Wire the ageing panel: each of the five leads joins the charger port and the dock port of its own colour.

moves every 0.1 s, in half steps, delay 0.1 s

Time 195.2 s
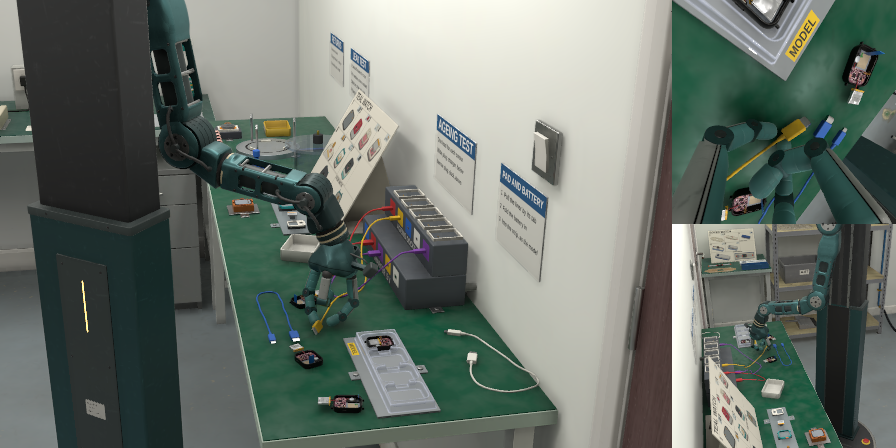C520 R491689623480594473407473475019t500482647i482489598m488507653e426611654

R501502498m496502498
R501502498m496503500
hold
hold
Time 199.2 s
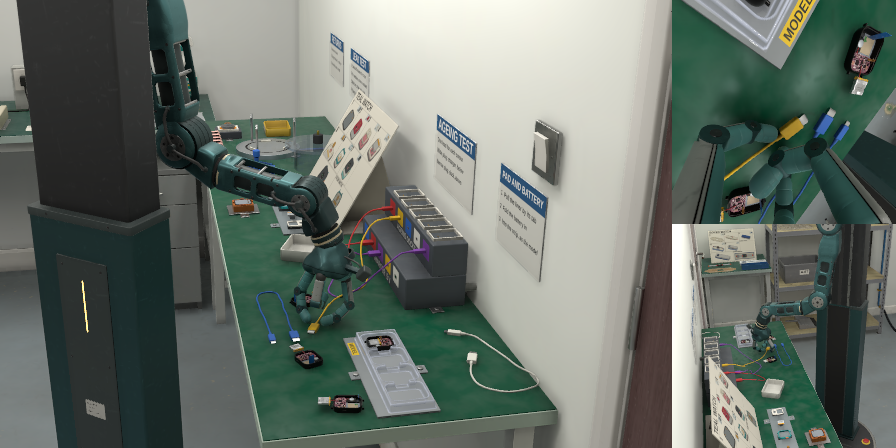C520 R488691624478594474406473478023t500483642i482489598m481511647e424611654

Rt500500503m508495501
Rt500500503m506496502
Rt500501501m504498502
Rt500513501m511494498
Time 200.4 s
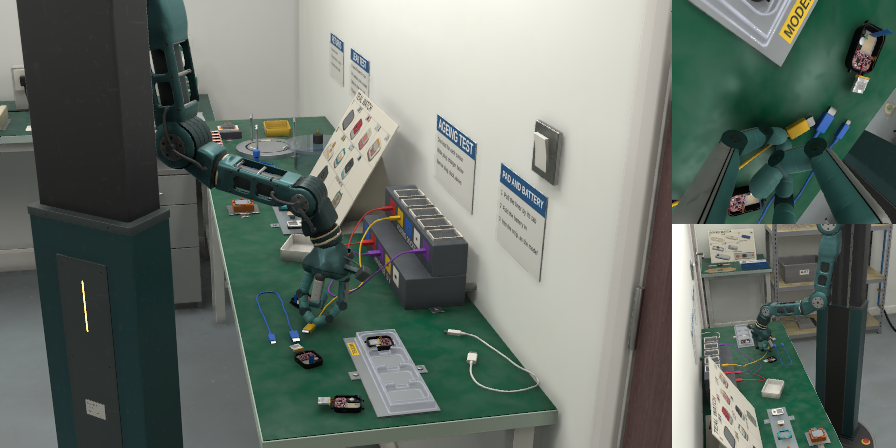C520 R487691624478594474406473478007t500494646i482489598m492505647e424611654

hold
hold
hold
hold
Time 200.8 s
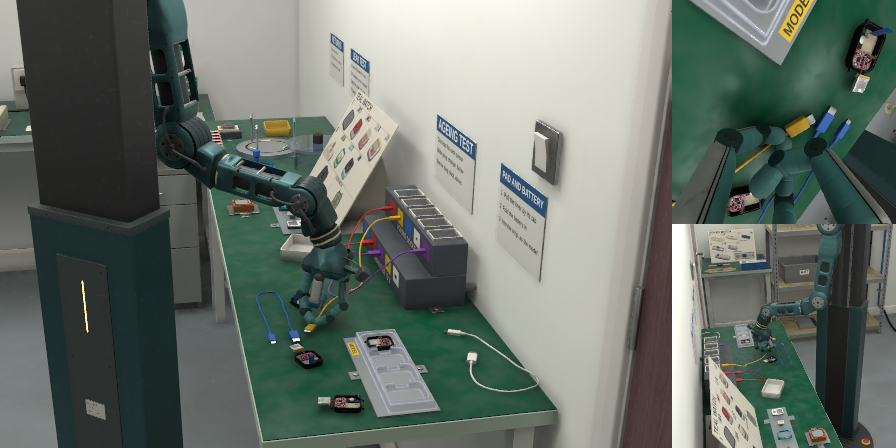C520 R487691624478594474406472478007t500492645i482489598m494503646e424611654

R501500496
R503494497
R502486499t500504501
R501476502t500508499m510494494
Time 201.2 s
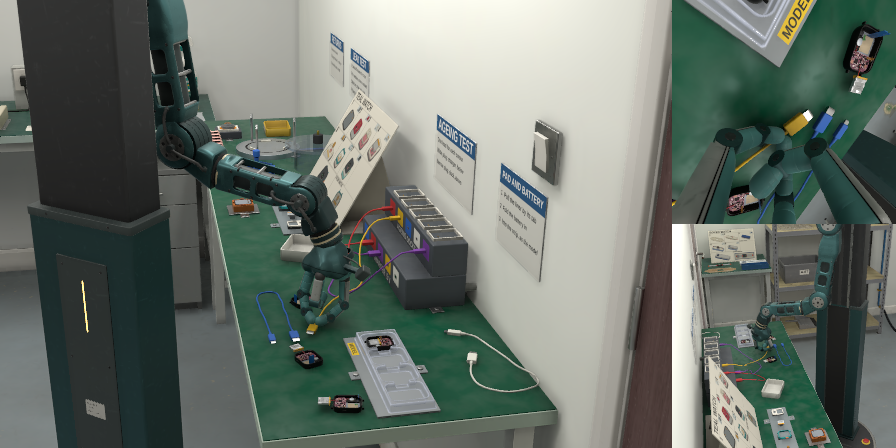C520 R487690624478594474406472478007t500491645i482489598m496503646e424611654

R502470509t500513496m510494493
R505466512t500515493m511493493
R507466512t500514491
R509470513t500511492m512493492
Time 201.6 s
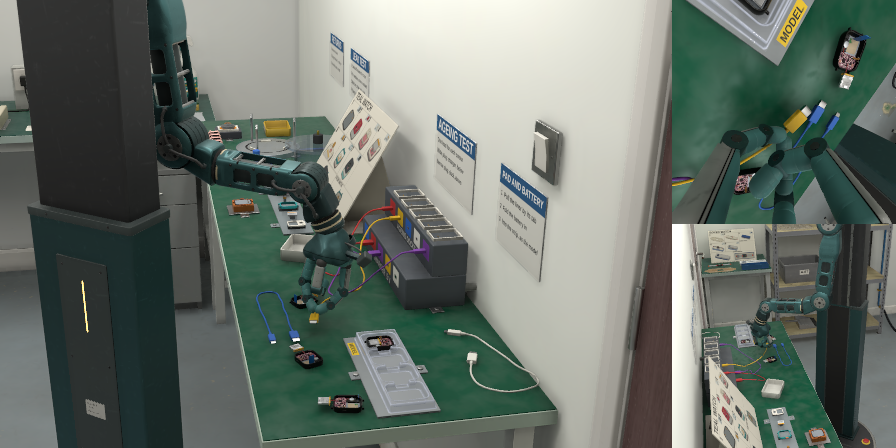C520 R488683626479594474406473478005t500494648i482489598m495503648e422611655

R506484510t500506495
Rt500502498
R500500500t500501499
Rt500501499
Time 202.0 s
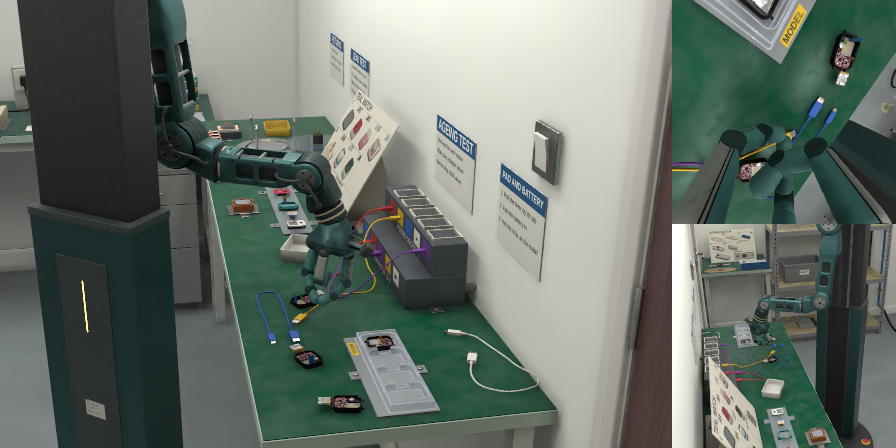C520 R489680627478594474406472478006t500492648i482489598m496503647e422611655

Rt500502499
hold
hold
hold
R500498500
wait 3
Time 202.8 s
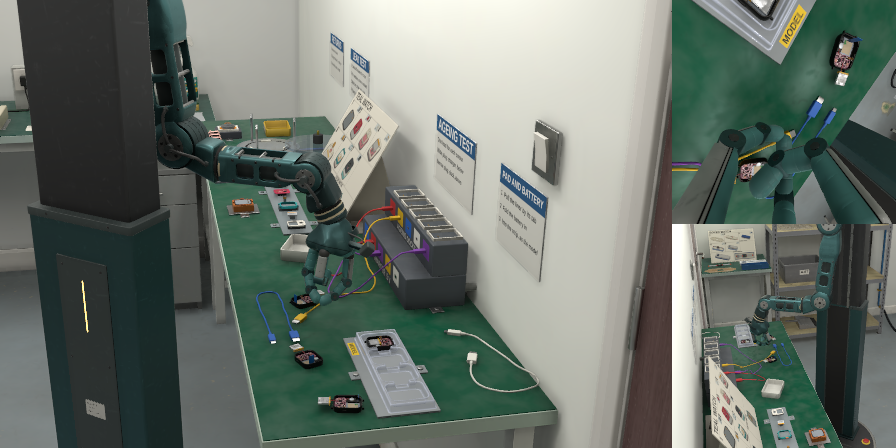C520 R489680627478594474406472478006t500491649i482489598m496502647e422611655

Rt500488500m488507505
hold
Rt500491500
Rt500499498
Rm498501501
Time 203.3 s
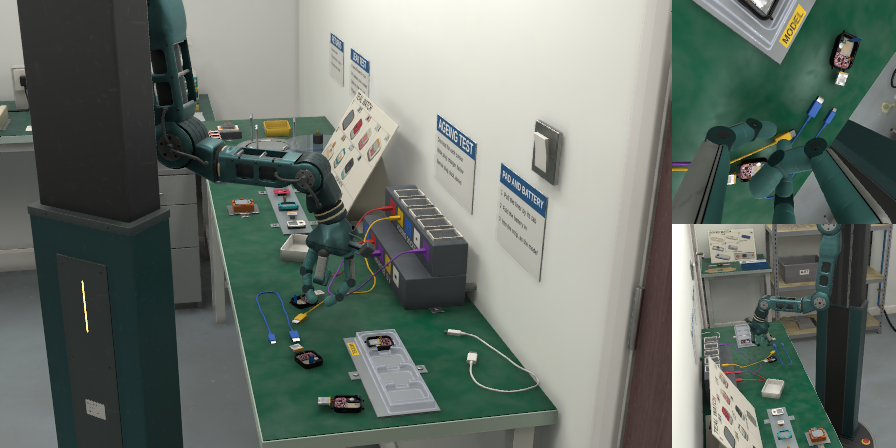C520 R489680627478594474406472478021t500480649i482489598m487508651e422611655

hold
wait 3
R508502502
R515504504
R518506503498498499500
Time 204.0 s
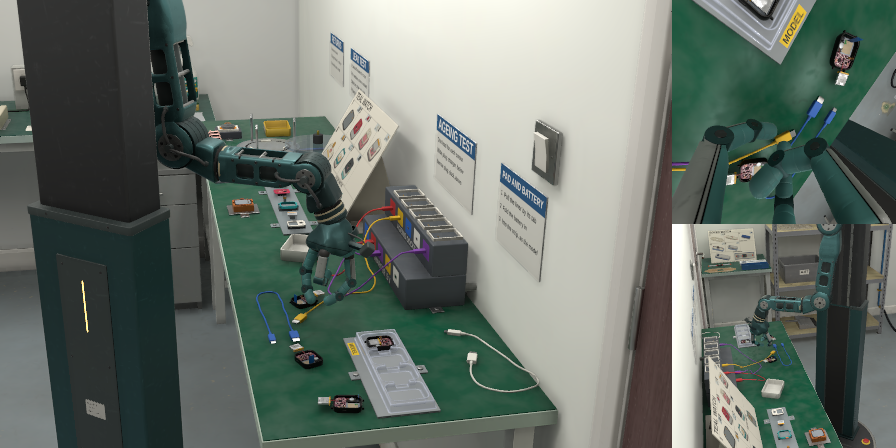C520 R490680627478594474406472478021t500482647i482489598m485509652e423611655

R514506502
hold
R502500501501500498500
hold
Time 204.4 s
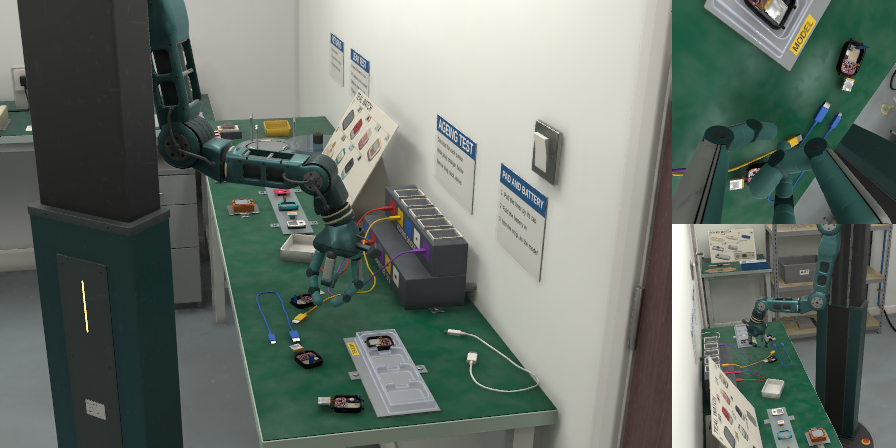C520 R493681628479594473407472478021t500482647i482489598m485509652e425611655

hold
hold
R496500507500504500500
R492500514500510500500
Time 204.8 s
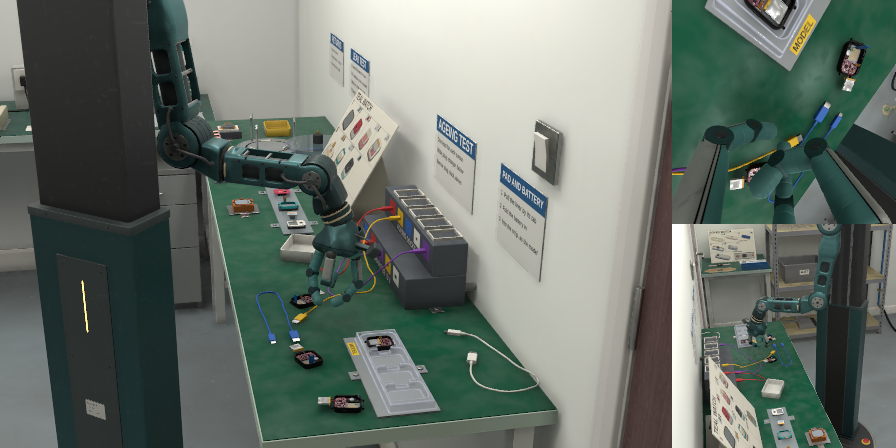C520 R493681628479594473406473478021t500482647i482489598m485509652e425611655

R488500522500514500500
R487500526500514500500
R485500525500514500500
R488500522500514500500
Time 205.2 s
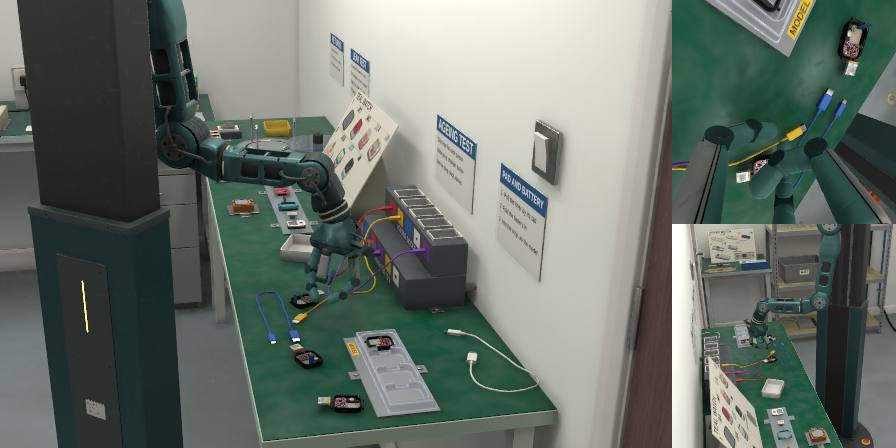C520 R490681632477594475405473486021t500482647i482489598m485509652e423611656

R489500518500512500500
R492500514501510502500
R494500509
R499500504500502500500
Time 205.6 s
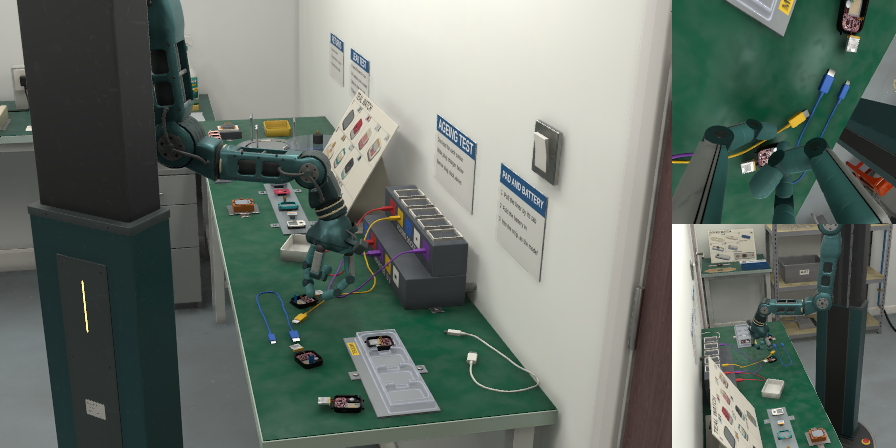C520 R488681636475594478404473495021t500482647i482489598m485509652e421611657

hold
hold
hold
R487510494500502500500
